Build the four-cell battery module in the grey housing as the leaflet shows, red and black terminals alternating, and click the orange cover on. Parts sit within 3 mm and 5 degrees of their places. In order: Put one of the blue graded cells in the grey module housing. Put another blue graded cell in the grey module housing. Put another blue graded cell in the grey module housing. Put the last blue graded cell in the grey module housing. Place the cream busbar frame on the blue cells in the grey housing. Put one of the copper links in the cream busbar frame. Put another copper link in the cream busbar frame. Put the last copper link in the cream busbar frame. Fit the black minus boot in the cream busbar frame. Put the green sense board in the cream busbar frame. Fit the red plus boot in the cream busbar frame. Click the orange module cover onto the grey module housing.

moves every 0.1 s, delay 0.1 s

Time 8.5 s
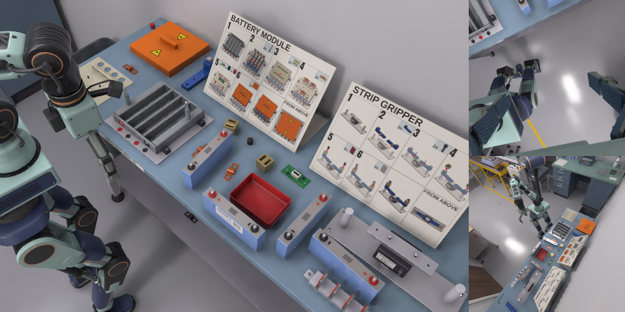C553 R426673384500600501563500423138e339609368

hold
R500497500
R500490500e500491500
R500482500e500482500
R500478500e500478500
R500480500e500479500
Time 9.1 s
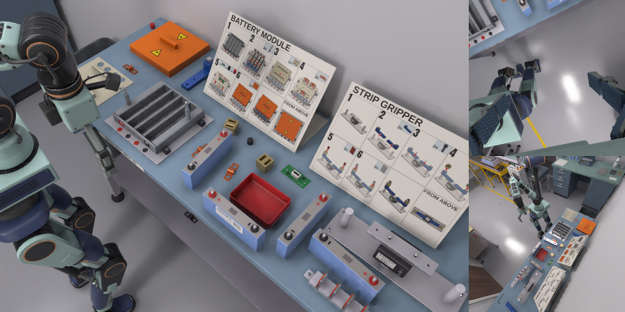C553 R426667384500600501563500423138e339605369

R500485500e500482500
R500493500e500490500
hold
R500500500
hold
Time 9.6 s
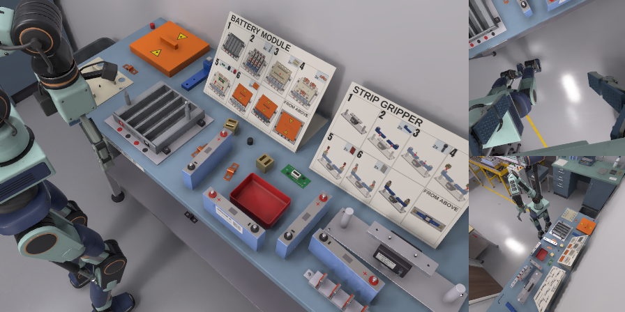C553 R426662384500600501563500423138e339597368

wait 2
B501498501
B503493503
B505487505
B507483507
B508478509
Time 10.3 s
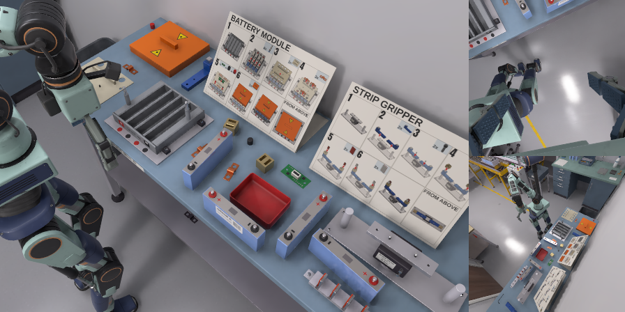C553 R429662383500600501564500423138e342598367

B510474510
B512470512
B513468513
B514466514
B514464514
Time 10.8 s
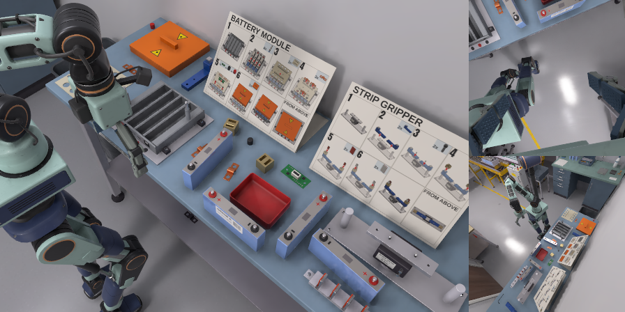C553 R444662379500600501567500426138e358598359

B515463515
B514465514
B514466514
B513467514
B512469513
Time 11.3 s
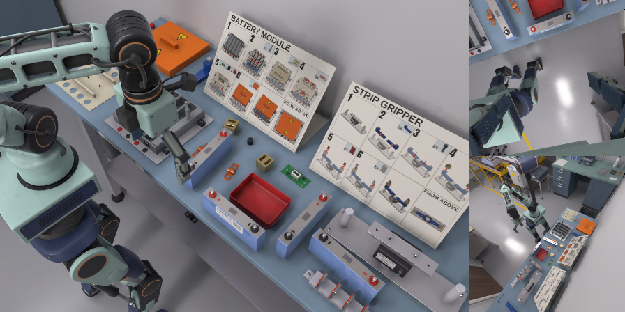C553 R464662375500600501571500430138e380598350

B511472511
B510476509
B508481508
B506486506
B504491504
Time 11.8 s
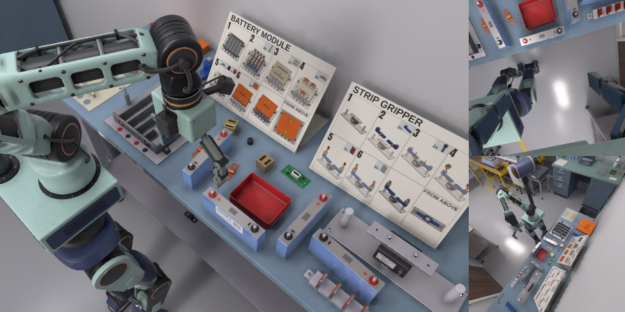C553 R479662372500600501574500432138e396598344

B501496502
hold
hold
hold
hold
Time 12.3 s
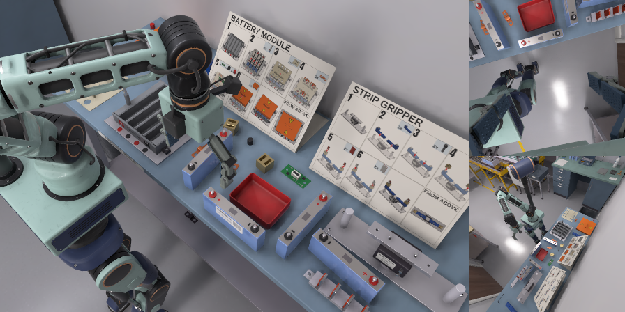C553 R481662372500600501574500433138e398598343

hold
hold
R507504499500497500496
R516509497500492500489
R526515495500488500500
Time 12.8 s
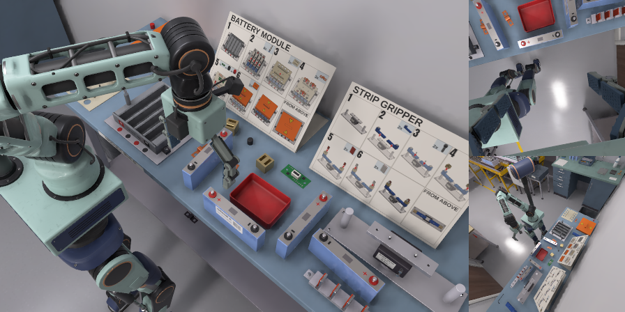C553 R484663372500600501577500436134e399598343

R533518494500485500490
R537521494500482500500
R538522494500481499489
R538521493499482499500e538521487
R539522493499481499489
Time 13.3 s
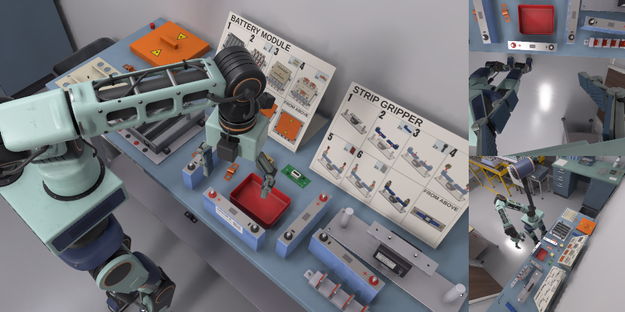C553 R502674369499600501593501462111e418603339

R539522494500481499500
R538522494500482499489
R538522493500482499500
R539522493499481499489
R539522493499481498500
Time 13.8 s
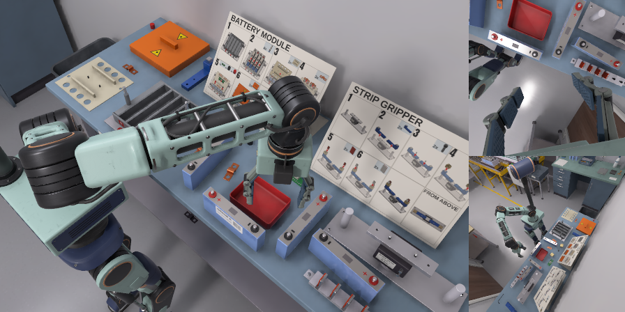C553 R523686365498600501600502497092e439617335

R538521493500482498490
R538521493500482499500
R539522493499481499490
R539522493499481499500
R539522493500481499489
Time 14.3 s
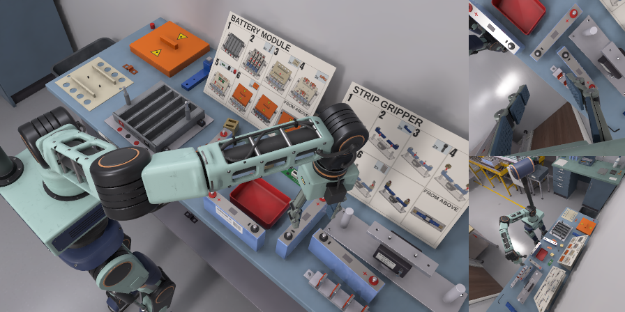C553 R544698362499600500595501532070e458631339

R539522493500482499500
R538524493499482498490
R537530493499482498500
R533536493499484499497
R524539495500489499500
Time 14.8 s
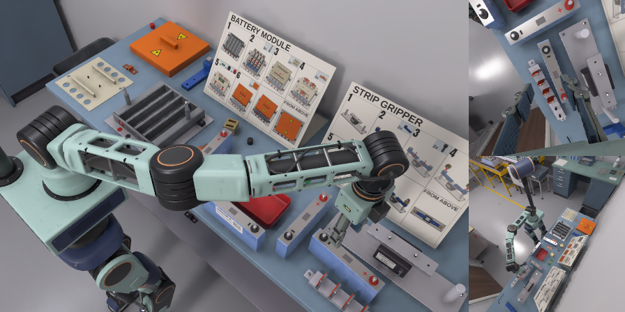C553 R564712358499600501579500562053e476647352

R514537497499494499500
R507528498499497498500
R504519499
R501509499
R500503499500500500500
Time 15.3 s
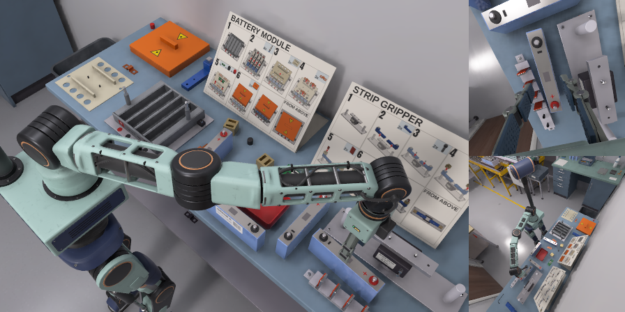C553 R570727357500600500573500568053e482659359

hold
hold
R500508500
R500517500
R501524500
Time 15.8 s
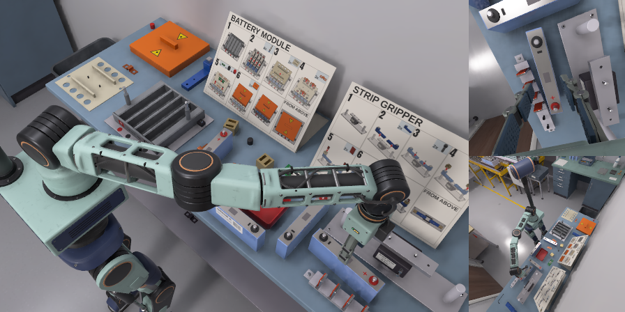C553 R570730357500600500573500568053e482659359

R501525500e500508500
R500521500e500505499
R500515500e500504500
R500509500e500500501
hold
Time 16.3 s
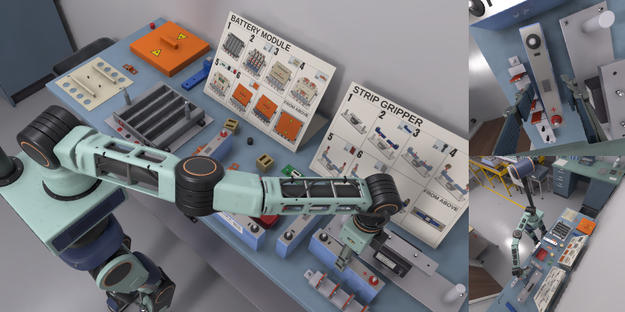C553 R570741357500600500573500568053e483664358

hold
R500499500500500500469
hold
hold
hold
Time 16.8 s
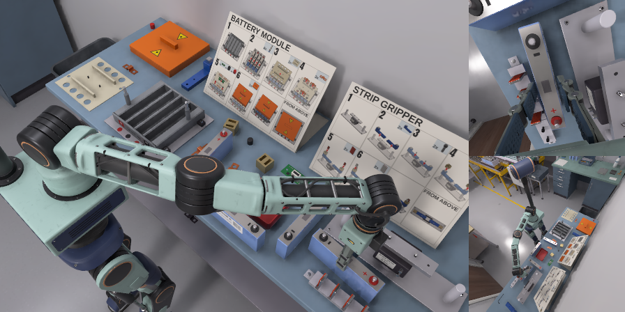C553 R570741357500600500573500568034e483663359

hold
hold
R500499500
R500490500
R500480500
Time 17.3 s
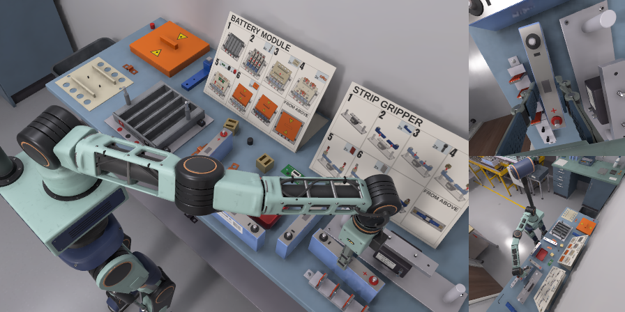C553 R570741357500600500573500568033e482663358

R500466500
R500457500
R500464500
R500476500
R499488501
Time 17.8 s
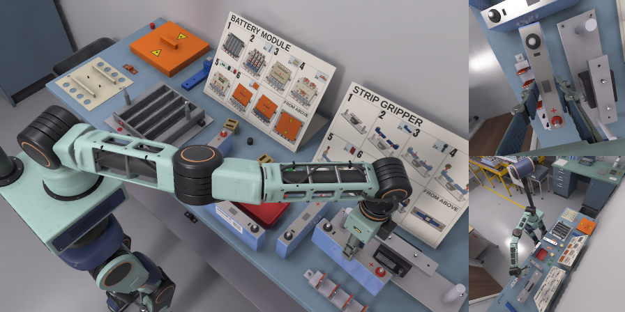C553 R570726357500600500573500568033e482657360

R499492500
hold
hold
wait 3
R498495500
hold
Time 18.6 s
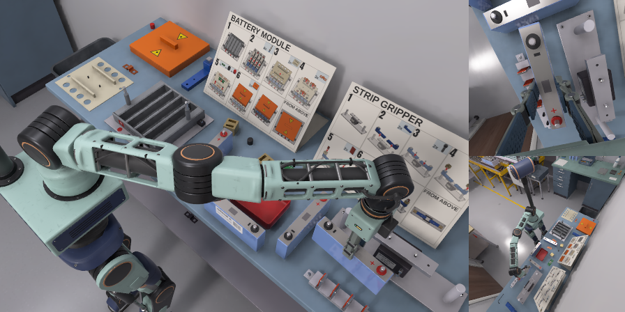C553 R570725357500600500573500568033e482656361

hold
R499496501
hold
R499490501
R498480501
R495467504500502499500
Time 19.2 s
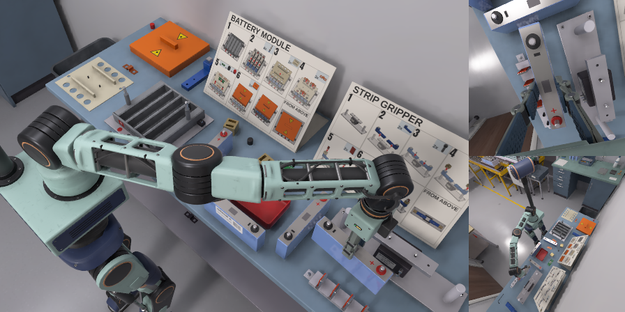C553 R570724357500600500573500568033e482655360

R489457510500504499500
R481456518500506500500
R472465527501508500500
R465477534501510500500
R461487537501511500500
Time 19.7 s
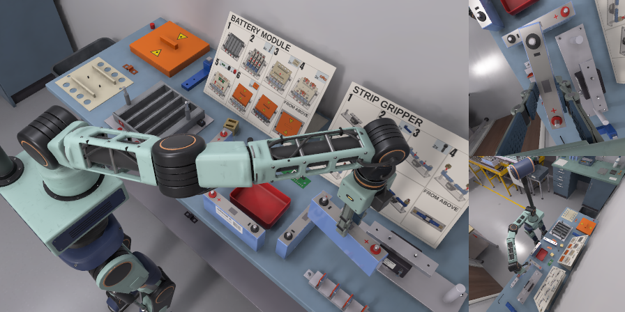C553 R563707365501600499579500561033e475641354

R461494538501512501500
R461497539501512501500
R461496540501512501500
R460495539501512501500
R461495539501512501500
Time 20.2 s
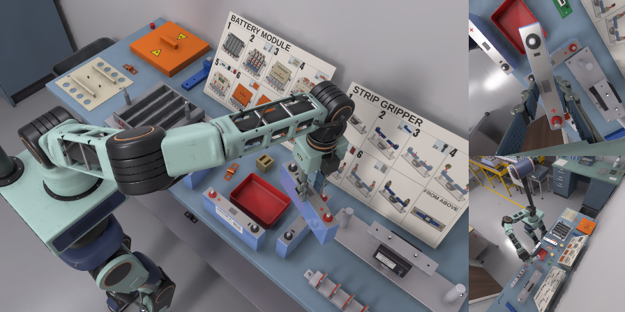C553 R541704386501600499591499541033e462626347

R461496540501512501500
R461496540501512500500
R462496539501512500500
R462496539501512501500
R462495540501512501500
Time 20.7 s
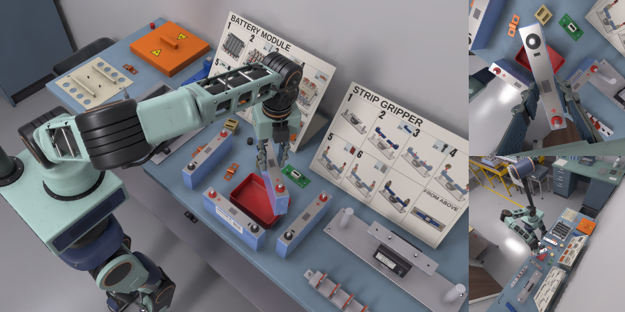C553 R520704406501600499598499519033e454614351

R462495540500512500500
R462496538500511500500
R462496538501511500500
R462495538501512500500
R461495539500512501500
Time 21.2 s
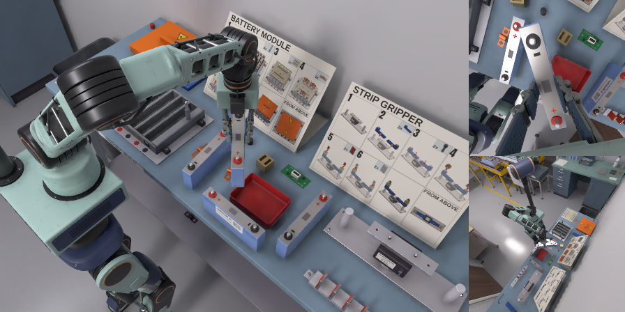C553 R499704428501600500600499495033e449604361

R461496540500512501500
R462496540501512500500
R462496539501512500500
R462495539500512500500
R462496539500512500500
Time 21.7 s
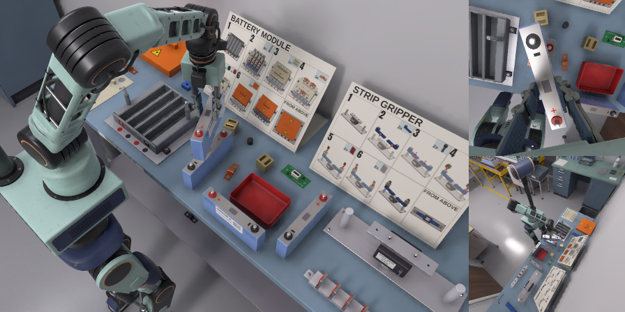C553 R478704449500600499596500472033e446596377

R462496539501512500500
R461496538501512500500
R462496539501511500500
R462496539501511500500
R463497538501512500500
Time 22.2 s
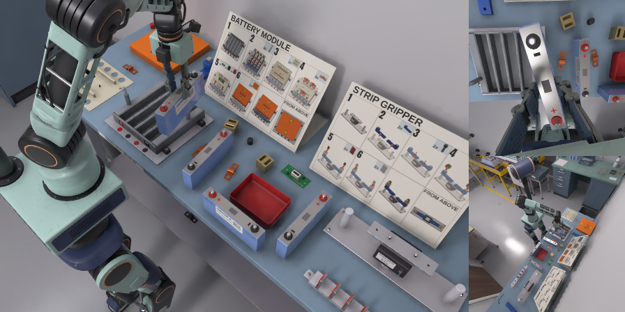C553 R456704470500600499587500450033e442592395

R463499537501512500500
R469507532501509500500
R478519522501506500500
R488528512501504500500
R496530503e519516517
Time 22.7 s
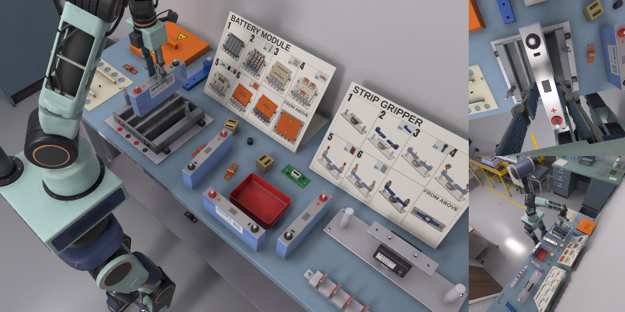C553 R438710488500600499575499434033e443594413

R500526499e521517511
R501518498e517514507
R501509499
R500501499
hold
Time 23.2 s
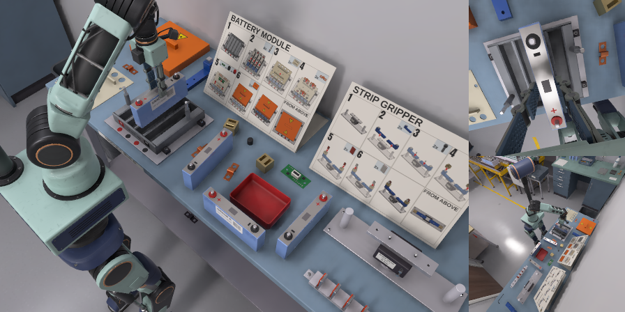C553 R438724489500600499574500433033e452602420

hold
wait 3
R501497499
hold
hold
hold
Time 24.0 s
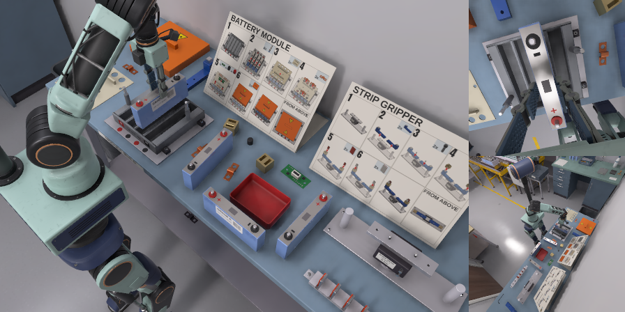C553 R438724489500600499574500433033e452602419

R498499498499500502500
R497501497498500504500
R499503497497501504500
R500503499497501503500
R500504500498500502500
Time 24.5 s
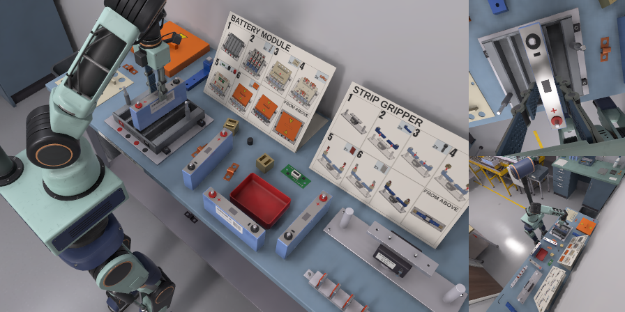C553 R437726488495600496574501433033e455604420

R501504501e510511503
R502503502500500500500e512513501
R503501502
R503499503
R502498502
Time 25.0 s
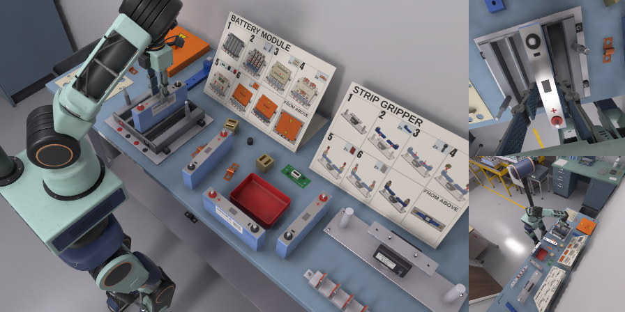C553 R438730489493600494574501433033e460610422

R501499500501500499500
R500501499502500498500
R499503499503500497500
R499505498503500497500
R498507498502500497500e502503501
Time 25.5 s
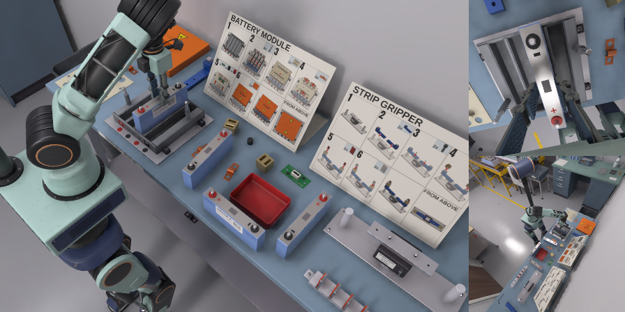C553 R438732488496600497574501433033e460610422

R498509498502500498500e508508501
R499509498502500499500e506507501
R499507498e503505502
Re501503503
hold
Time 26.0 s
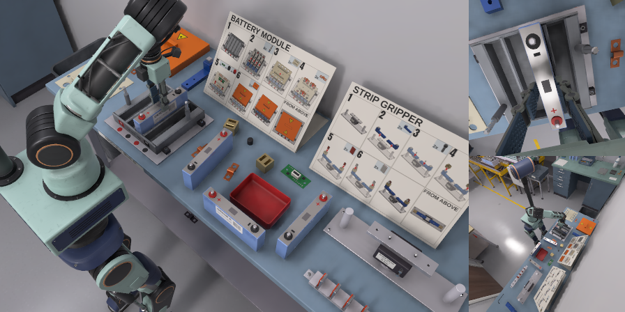C553 R437738488499600500574501433033e462612424

hold
R499502500500500500514
R500502500500500500506
hold
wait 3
R499491500
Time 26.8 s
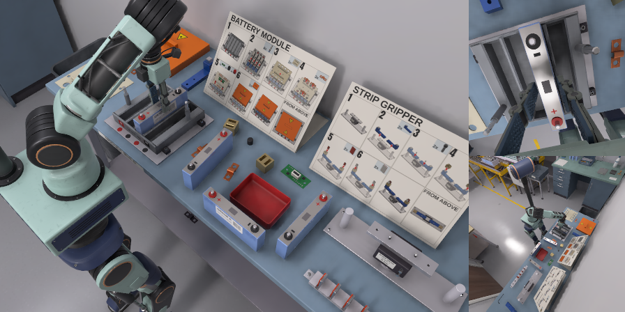C553 R437738488499600500574501433039e462613424

R501482499
R507473493
R514469487499500500504
R525474477
R534483468
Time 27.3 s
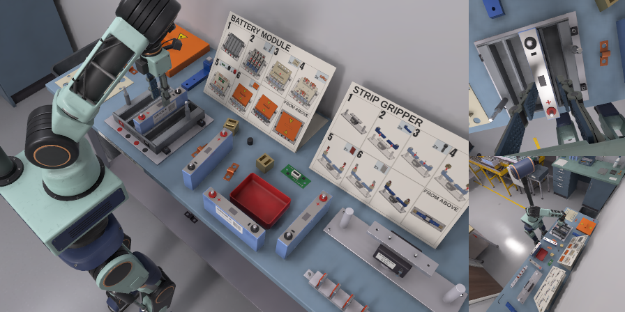C553 R440728485499600500574501433040e460607415

R539492463
R541497461
R541500462
R541501462
R540500462
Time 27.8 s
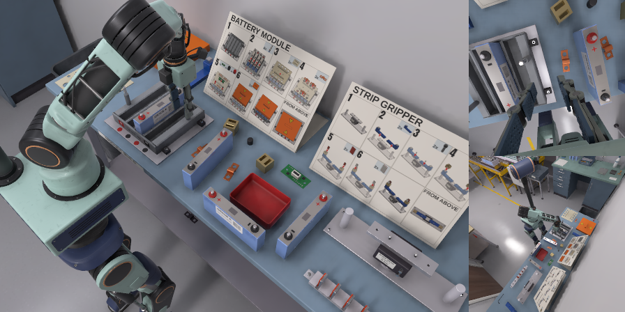C553 R461723466499600500574501433043e460604392

R541500461500500499505
R540500462
R541500462
R540500463
R541500462
